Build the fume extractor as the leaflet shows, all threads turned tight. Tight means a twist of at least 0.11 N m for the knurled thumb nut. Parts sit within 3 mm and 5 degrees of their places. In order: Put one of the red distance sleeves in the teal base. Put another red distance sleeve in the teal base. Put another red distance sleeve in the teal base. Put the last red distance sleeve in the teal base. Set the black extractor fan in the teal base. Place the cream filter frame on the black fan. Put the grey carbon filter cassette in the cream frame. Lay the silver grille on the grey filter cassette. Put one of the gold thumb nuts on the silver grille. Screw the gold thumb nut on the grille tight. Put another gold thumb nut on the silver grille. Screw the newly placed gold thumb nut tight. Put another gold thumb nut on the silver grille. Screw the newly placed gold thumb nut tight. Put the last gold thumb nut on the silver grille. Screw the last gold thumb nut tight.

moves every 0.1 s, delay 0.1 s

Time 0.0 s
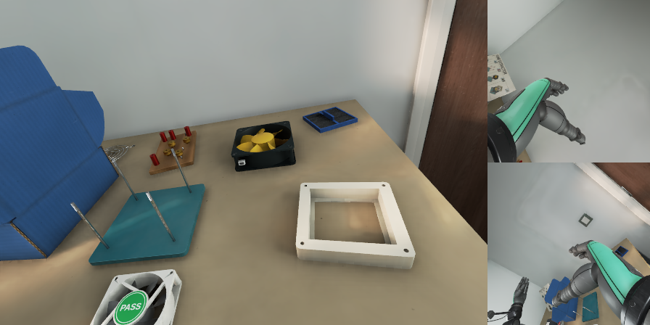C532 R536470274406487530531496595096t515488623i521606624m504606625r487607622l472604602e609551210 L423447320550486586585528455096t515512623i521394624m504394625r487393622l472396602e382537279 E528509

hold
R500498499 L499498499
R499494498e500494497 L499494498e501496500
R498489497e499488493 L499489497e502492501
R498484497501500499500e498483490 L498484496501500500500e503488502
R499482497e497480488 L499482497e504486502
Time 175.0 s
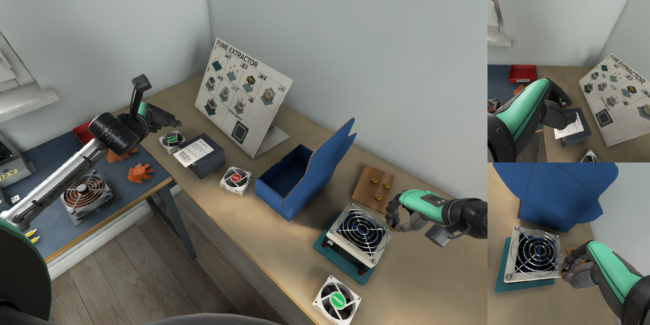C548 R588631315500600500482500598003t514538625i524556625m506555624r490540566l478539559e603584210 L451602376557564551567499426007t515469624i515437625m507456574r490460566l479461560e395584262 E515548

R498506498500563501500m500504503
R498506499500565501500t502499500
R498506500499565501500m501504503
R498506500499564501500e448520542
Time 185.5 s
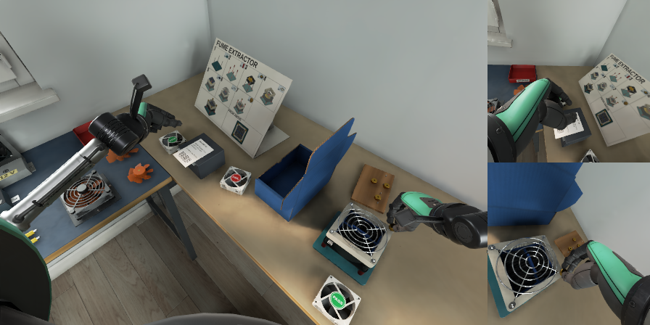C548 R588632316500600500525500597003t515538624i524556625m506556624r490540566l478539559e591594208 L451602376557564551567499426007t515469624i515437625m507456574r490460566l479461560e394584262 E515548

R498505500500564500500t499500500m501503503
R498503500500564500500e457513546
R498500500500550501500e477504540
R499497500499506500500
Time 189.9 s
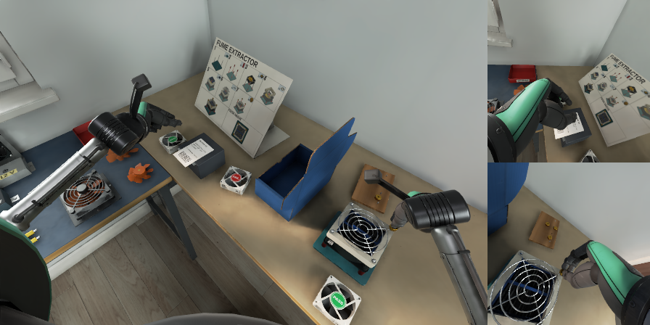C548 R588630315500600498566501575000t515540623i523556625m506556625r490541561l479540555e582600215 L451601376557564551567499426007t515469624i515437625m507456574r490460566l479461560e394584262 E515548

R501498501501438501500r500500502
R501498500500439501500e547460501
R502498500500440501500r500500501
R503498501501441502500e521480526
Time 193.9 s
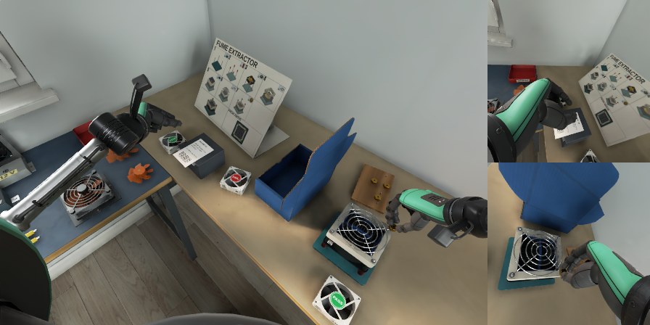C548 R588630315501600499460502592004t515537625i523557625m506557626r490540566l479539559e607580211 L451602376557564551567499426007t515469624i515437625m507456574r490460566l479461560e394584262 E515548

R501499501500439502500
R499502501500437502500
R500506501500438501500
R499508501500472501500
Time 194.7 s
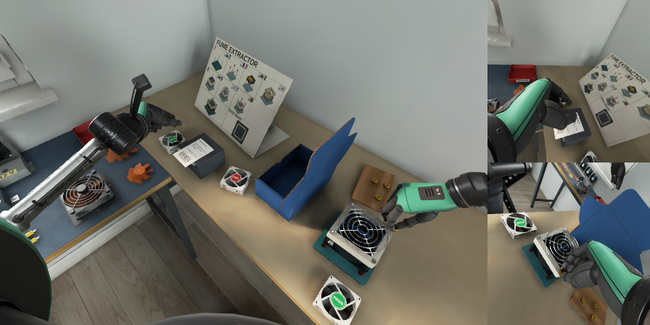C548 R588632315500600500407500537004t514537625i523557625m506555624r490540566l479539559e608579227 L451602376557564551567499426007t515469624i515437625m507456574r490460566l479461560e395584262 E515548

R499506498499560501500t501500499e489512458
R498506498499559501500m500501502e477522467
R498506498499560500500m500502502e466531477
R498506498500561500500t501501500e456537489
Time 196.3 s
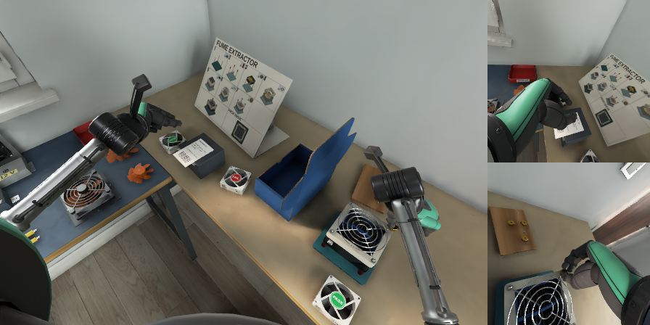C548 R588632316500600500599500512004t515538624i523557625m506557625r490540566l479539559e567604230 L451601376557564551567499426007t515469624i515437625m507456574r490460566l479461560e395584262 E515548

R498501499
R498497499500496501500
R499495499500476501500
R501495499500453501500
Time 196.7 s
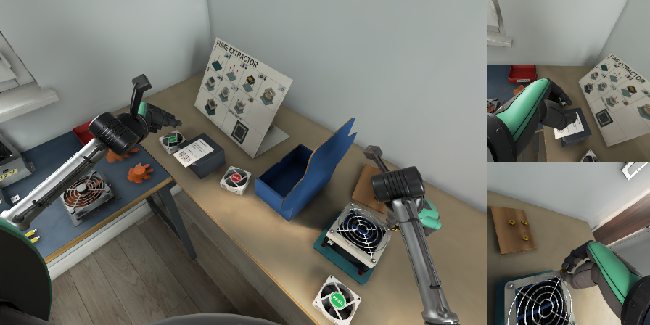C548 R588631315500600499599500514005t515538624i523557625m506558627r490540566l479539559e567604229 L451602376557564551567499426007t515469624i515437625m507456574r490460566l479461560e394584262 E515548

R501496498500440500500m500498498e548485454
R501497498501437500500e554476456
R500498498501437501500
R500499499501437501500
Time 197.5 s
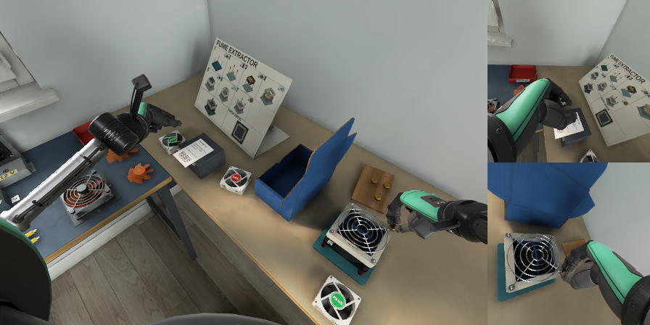C548 R588630314501600499480502598004t515538624i523557625m507557625r490540566l479539559e604583209 L451602376557564551567499426007t515469624i515437625m507456574r490460566l479461560e394584262 E515548

R502498501500441502500
R500499501500439502500
R500502501500437501500
R500507501500438501500
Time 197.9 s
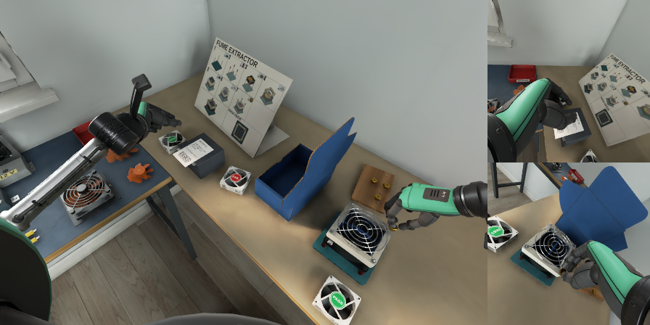C548 R588630315501600499414501551004t515538624i523557625m507557625r490540566l479539559e609579223 L451601376557564551567499426007t515469624i515437625m507456574r490460566l479461560e394584262 E515548

R500508501500472501500
R499506500500520500500
R500506498499552499500
R501505497499562500500
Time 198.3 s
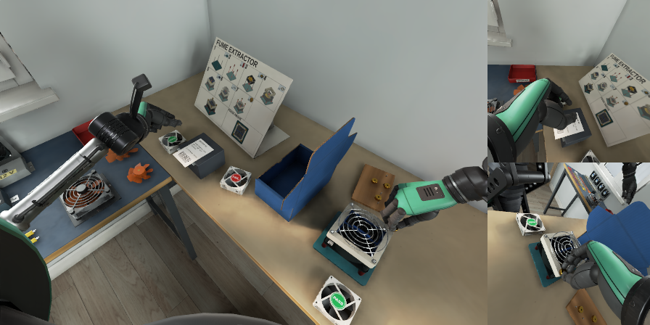C549 R588632315500600501401500517003t515538624i523557625m506555624r490540566l479539559e607579232 L451602376557564551567499426007t515469624i515437625m507456574r490460566l479461560e395584261 E515548

R501505497499562500500m500502502e502501449
R500506498500560500500t501499500e488513456
R500506499500559500500e476523466
R500506498499560500500e466531477
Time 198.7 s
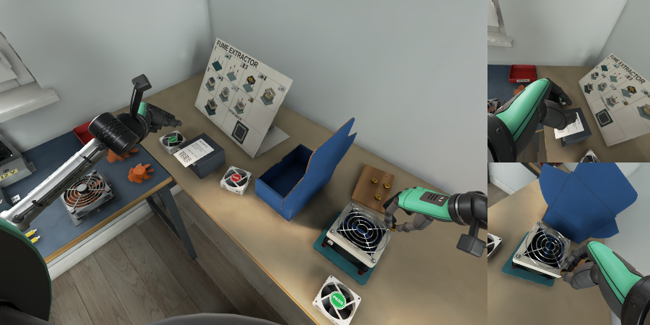C548 R588632315500600500447500585004t515538624i523557625m506557624r490540566l479539559e607581213 L451601376557564551567499426007t515469624i515437625m507456574r490460566l479461560e395584262 E515548

R500506498499562500500e456536490
R501506498499563500500m499500502e446540503
R501506498499564500500e441538516
R501506498499565500500e441531529
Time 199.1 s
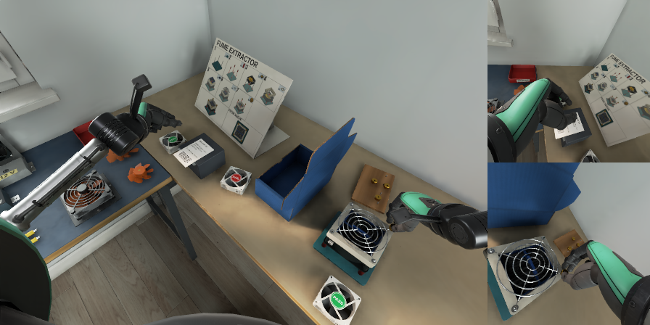C548 R588632316500600501529500596005t515537624i523557625m506558625r490540566l479539559e591595208 L451602376557564551567499426007t515469624i515437625m507456574r490460566l479461560e395584262 E515548

R501506498499565500500e444523539
R500501500500564500500m500497500e448514548
R499497500500542500500m500496499
R499492500499496500500t501501501m500496499
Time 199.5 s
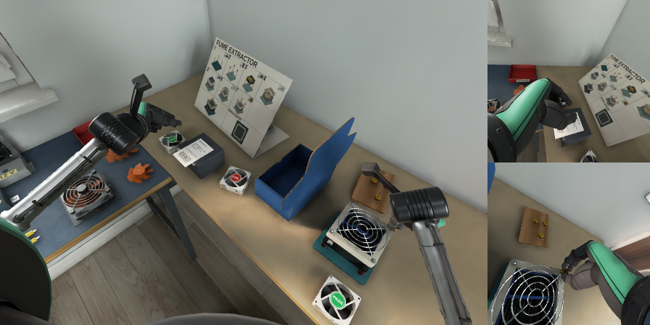C548 R588632315499600500593501538006t514536624i524557625m506559627r490540566l479539559e568604223 L451601376557564551567499426007t515469624i515437625m507456574r490460566l479461560e394584262 E515548

R500491499499457499500i500499500m500495498
R500494498500440500500t500501500e549485457
R501497498501437500500m501499498
R501498499501437501500m501502499
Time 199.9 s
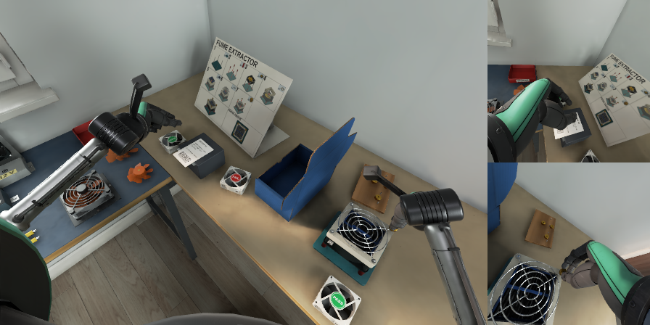C548 R588630315500600499572501569003t515537625i524556625m506555626r490540566l479539559e576602215 L451602376557564551567499426007t515469624i515437625m507456574r490460566l479461560e395584262 E515548

R501499500500437501500
R501499500500438501500
R502499500501439501500e542465509
R503499500501440502500
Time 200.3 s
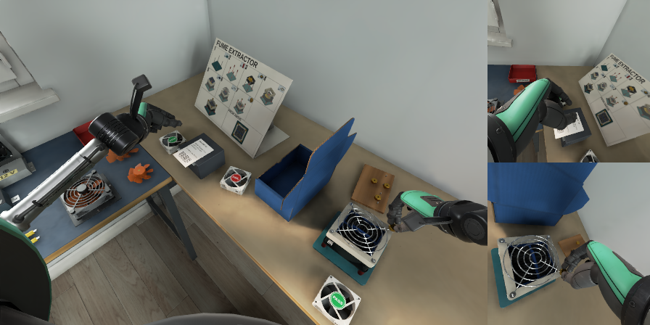C548 R587630314501600498491502600003t515538624i524556625m507556625r490540566l479539559e599588208 L451602376557564551567499426007t515469624i515437625m507456574r490460566l479461560e394584262 E515548

R503499501500439502500e515487535
R502498502500438501500
R500500502500437502500
R501505502500437501500
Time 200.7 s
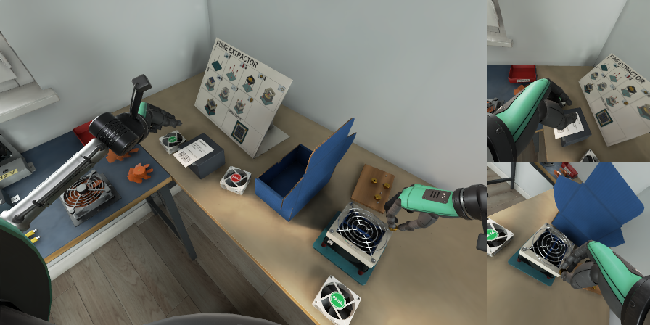C548 R588630315501600499419501558003t515538624i524556625m507556625r490540566l479539559e607581221 L451602376557564551567499426007t515469624i515437625m507456574r490460566l479461560e394584262 E515548

R500508501500455501500
R499507500499501500500
R500506498499542500500
R501505497499560500500m500501502
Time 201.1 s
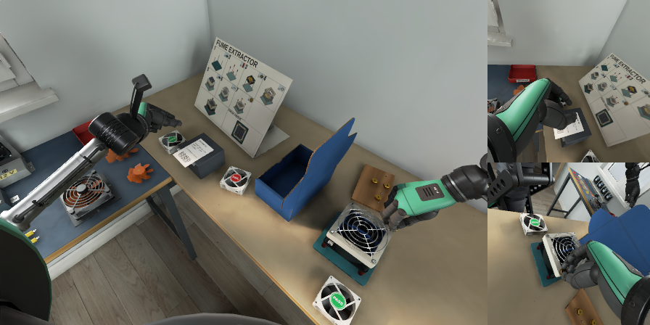C549 R588632315499600500400499509003t515538624i524556625m507555624r490540566l479539559e605580234 L451602376557564551567499426007t515469624i515437625m507456574r490460566l479461560e395584261 E515548

R501505497500563500500e501505446
R501505498499561499500t501499500e496506453
R501506499499560500500t501499500m499500502e488510463
R501506500500560500500e477520474
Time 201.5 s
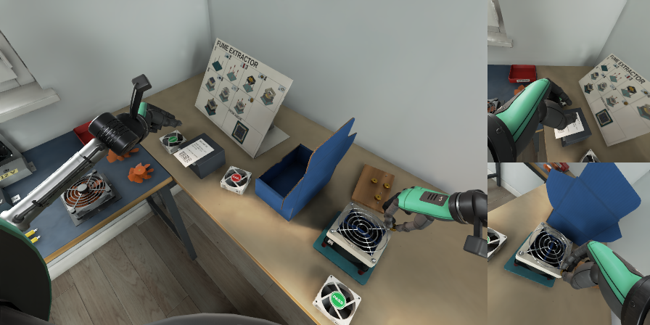C548 R588632315500600500441500580004t515538624i524556625m507557625r490540566l479539559e606582215 L451601376557564551567499426007t515469624i515437625m507456574r490460566l479461560e395584262 E515548

R502506499500561500500e463531484
R503507499499562500500e450539498
R503505499499564500500
R501504499499565499500
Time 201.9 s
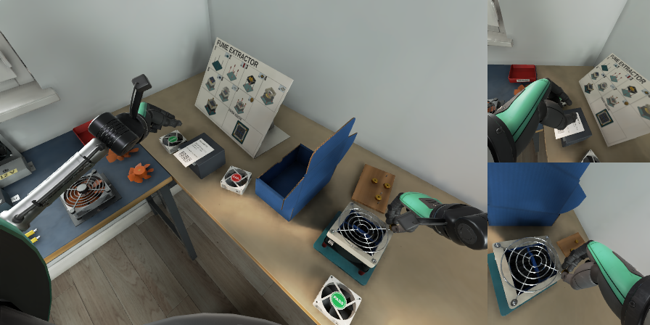C548 R588632315499600500520500598005t515537624i524556625m506559626r490540566l479539559e593593207 L451602376557564551567499426007t515469624i515437625m507456574r490460566l479461560e395584262 E515548

R500503500499565499500t499501500m500496498
R499503500499565499500m500495498e451516545
R499502500500561499500i500501501m500495498e468506547
R499502500500540499500t502501500m500493497
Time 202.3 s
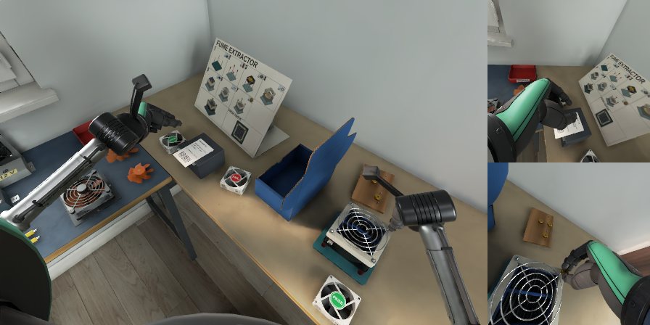C548 R588633316499600500589501546006t513537624i524555625m506560627r490540566l479539559e571604221 L451602376557564551567499426007t515469624i515437625m507456574r490460566l479461560e395584262 E515548

hold
R500502499499504500500t503501500i500502500m500491496
Rt503502500i500503500m500491496
Rt503502500m500491496
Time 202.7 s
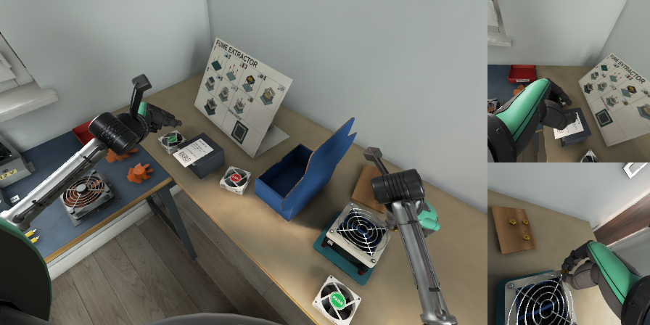C548 R588632316499600500599501513006t514536624i523554625m506560627r490540566l479539559e566604229 L451602376557564551567499426007t515469624i515437625m507456574r490460566l479461560e394584262 E515548

Ri501503501
R499498500m499491496
R499494500500497500500t502503500
R500493500501476500500m499490495
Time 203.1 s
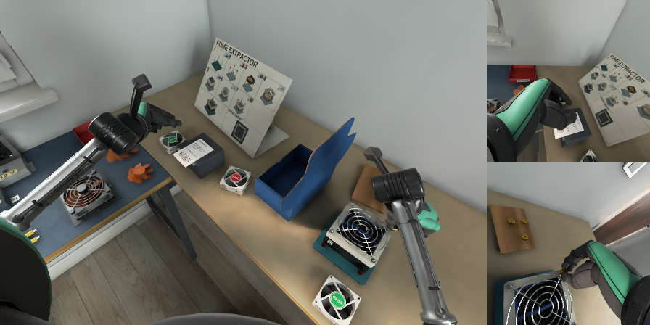C548 R588632315499600499599501513007t515536625i524557626m507559626r490540566l479539559e566604229 L451601376557564551567499426007t515469624i515437625m507456574r490460566l479461560e394584262 E515548

R499493499501453500500t500501500i500499500e537493462
R500495498500440500500t499499500m500501501e549485454
R501497498500437500500i499498500m500506503e553477458
R501499499501437501500m500506503
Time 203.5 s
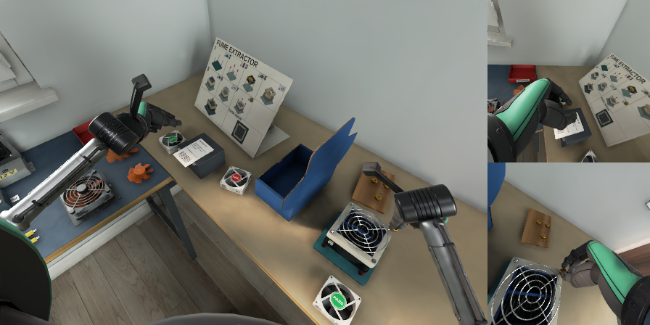C548 R588630315500600499578501562000t516538625i524557626m506550622r490540566l479539559e579601217 L451602376557564551567499426007t515469624i515437625m507456574r490460566l479461560e395584262 E515548

R501499500501438501500
R501498500501439501500
R502498500501440501500
R503498500501441502500e531469516
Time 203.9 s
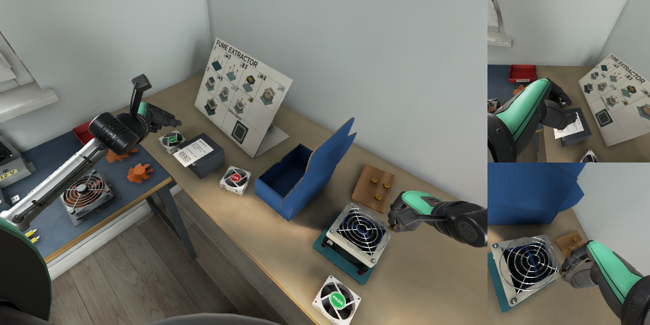C548 R587630314501600498501502600003t516538625i523556626m506556625r490540566l479539559e600587208 L451601376557564551567499426007t515469624i515437625m507456574r490460566l479461560e394584262 E515548

R503498501500443502500
R502499502500442502500
R501499502500439501500
R500502502500437501500
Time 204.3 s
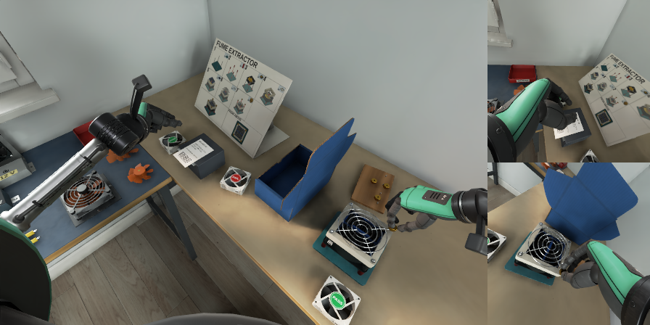C548 R588630315501600499427501569003t516538625i523556626m506556625r490540566l479539559e609579218 L451602376557564551567499426007t515469624i515437625m507456574r490460566l479461560e394584262 E515548

R500506501500438501500
R500508501500472501500
R500506500500520500500
R501506498499552499500m501502501
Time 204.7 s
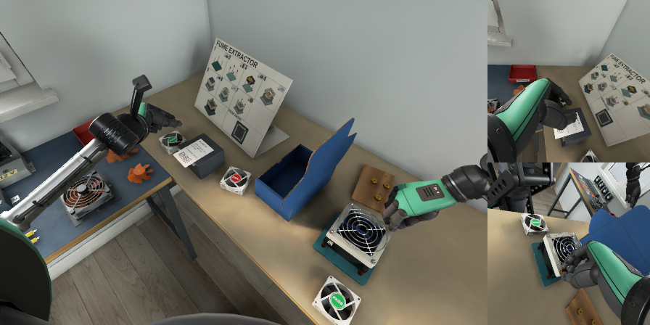C548 R588632315499600500400499503003t516537625i523556626m506555624r490540566l479539559e606578236 L451602376557564551567499426007t515469624i515437625m507456574r490460566l479461560e395584261 E515548

R501506497499562500500e505505444
R501506498499562500500i501501500m500502502e501503448
R500506498500560500500e489513456
R500506499500559500500e477522466
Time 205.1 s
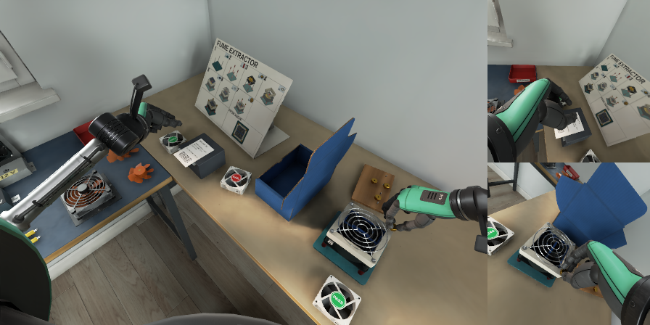C548 R588632315500600500431500572004t515537625i524556626m507557624r490540566l479539559e608580217 L451602376557564551567499426007t515469624i515437625m507456574r490460566l479461560e395584262 E515548

R501506499499561500500t500500499m500501502e466531477
R502506499499562500500e456536490
R503507499499563500500
R503506499499564500500
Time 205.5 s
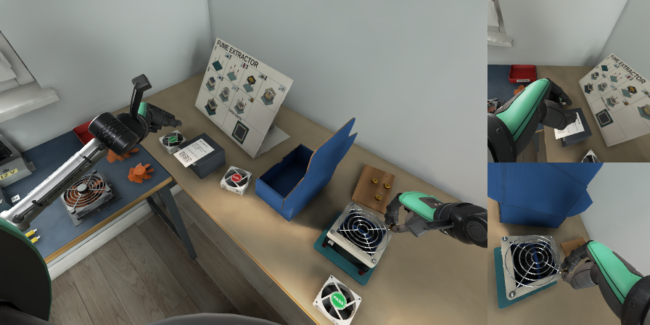C548 R588632315499600500507500600005t515538624i524556626m507559626r490540566l479539559e597591207 L451602376557564551567499426007t515469624i515437625m507456574r490460566l479461560e395584262 E515548

R501504499499565499500t500499501m500497500
R500503500499565499500i499500500m499496499
R499503500499565499500m499494498e457512547
R499503500500553499500t503500501e475503542
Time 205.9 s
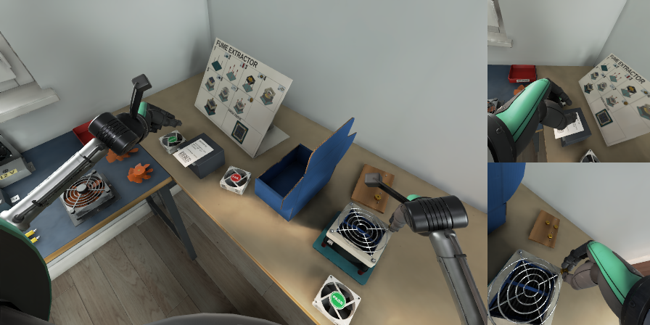C548 R588633315499600500582501557006t513537624i524557626m507560628r490540566l479539559e573603218 L451601376557564551567499426007t515469624i515437625m507456574r490460566l479461560e395584262 E515548

R500503500500530498500i499498499m500494497
Rt504501500m500493497
Rt505503499m500492496
hold
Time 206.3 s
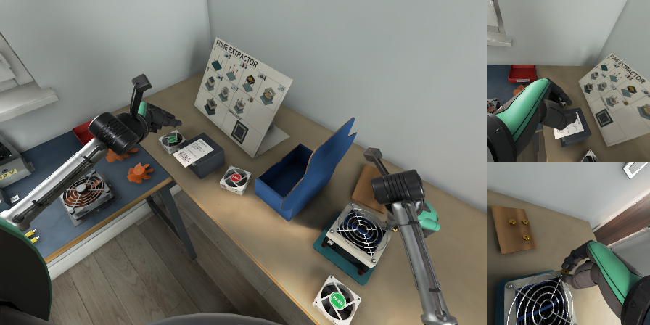C548 R588633315500600500599500513008t513534625i523556625m506559627r490540566l479539559e566604228 L451602376557564551567499426007t515469624i515437625m507456574r490460566l479461560e394584262 E515548

R499501500t504504499m500492496
R499497500t504505499m500492496
R499494500500490501500
R499493500500467501500t503505499m499491496
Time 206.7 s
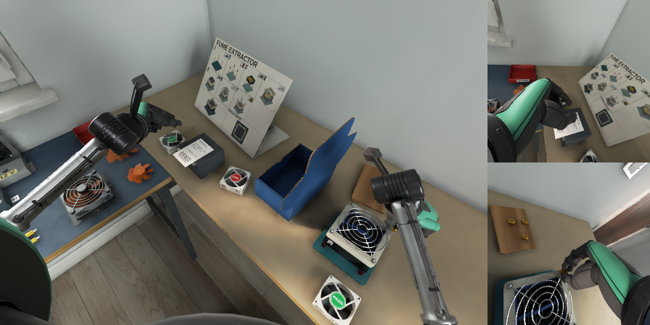C548 R588632315500600500599500513007t516535625i523556625m507558626r490540566l479539559e566604229 L451601376557564551567499426007t515469624i515437625m507456574r490460566l479461560e394584262 E515548

R499493500500447500500t500502500e541490458
R499495499501438500500t498499500i501501500m499494497e551482455
R501498498501437500500t497498500m500504501e555474460
R501500499501437501500m500506502
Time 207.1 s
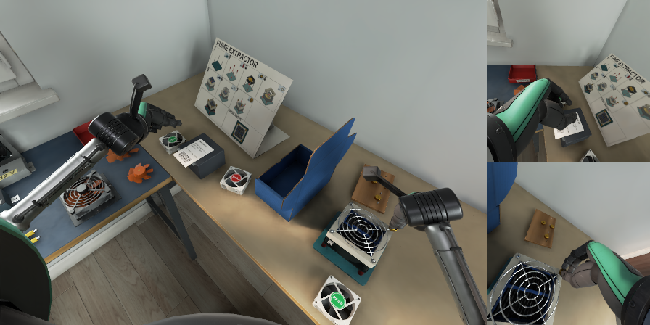C548 R588631315500600499572501569000t517539624i523556625m506550622r490540566l479539559e580601216 L451602376557564551567499426007t515469624i515437625m507456574r490460566l479461560e395584262 E515548

R501499500501438501500m501505502
R501498500501439501500
R502497500501441501500m500501501e539463509
R503498500500442502500
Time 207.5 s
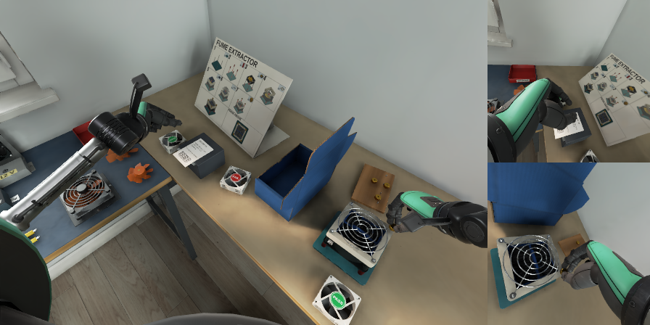C548 R587631314501600499492501600004t515538624i524557625m507556625r490540566l479539559e602585208 L451601376557564551567499426007t515469624i515437625m507456574r490460566l479461560e394584262 E515548

R503498501500443502500
R503499502500441501500
R501499502500438501500
R500501502500437501500
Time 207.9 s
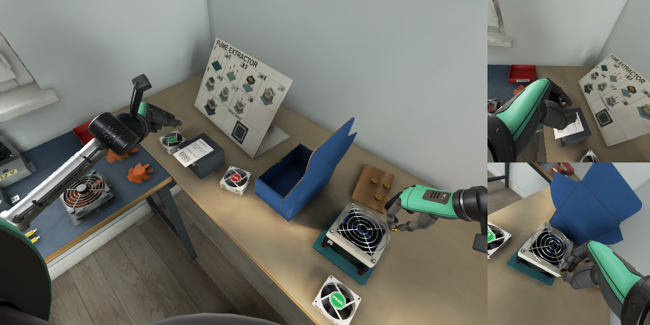C548 R588630314501600499422501562004t515538624i524557625m506557625r490540566l479539559e609578219 L451601376557564551567499426007t515469624i515437625m507456574r490460566l479461560e394584262 E515548

R500503501500442501500
R500507501500464501500
R500510500499489500500
R500510499499511499500
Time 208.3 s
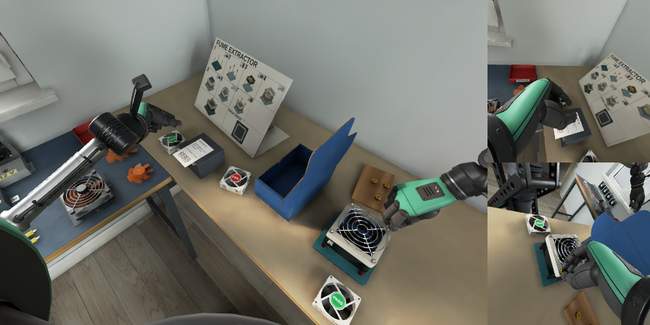C548 R588632315499600501400499492004t515538624i524557625m506556625r490540566l479539559e606578238 L451602376557564551567499426007t515469624i515437625m507456574r490460566l479461560e394584261 E515548

R501512499499524499500
R502513499499531500500m500502502
R502515499499533500500m500502503
R502516499498533500500m500502503
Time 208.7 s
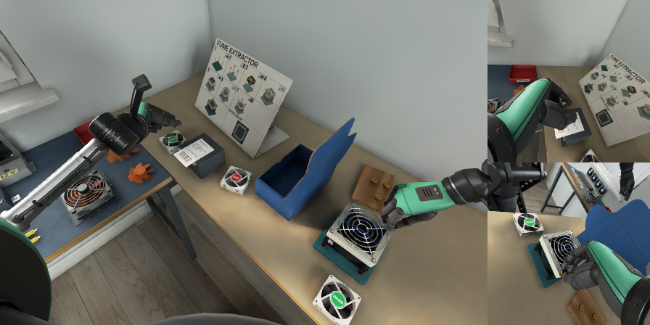C548 R588632316499600501402499518004t513537624i524557625m506555623r490540566l479539559e607579233 L451601376557564551567499426007t515469624i515437625m507456574r490460566l479461560e395584263 E515548

R503516498498532500500t504501501m500503504
R503517498498532500500
R503518498498532500500t506501501
R503518498498533500500m500504504e496505475
